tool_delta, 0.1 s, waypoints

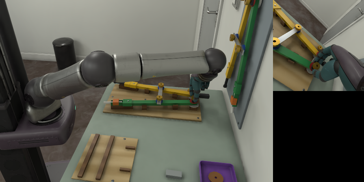R 227 529 778, 1 100 -1, 5 1 100, 24, tips 15 27 124, 24 67 125, 6 66 125, -10 40 66, -21 39 60. Base. Camera 593, 0 54 84, 100 1 0

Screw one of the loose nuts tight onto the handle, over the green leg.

R502500500499501491493t500504500i500497500m500496500r500500500l500500500 B499500500
